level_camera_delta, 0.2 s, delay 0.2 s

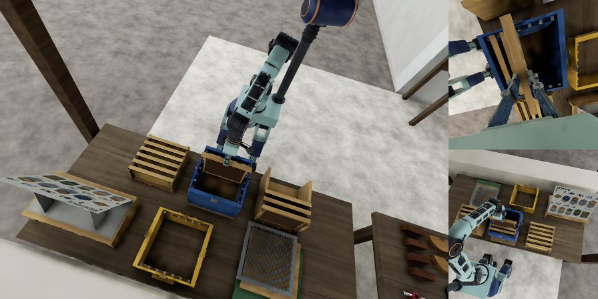R 149 903 527, 0 100 0, -28 0 -96, 21. Base. Camera 1228, 12 83 54, 99 -15 0

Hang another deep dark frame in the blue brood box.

R500583500500500500479 B500500500
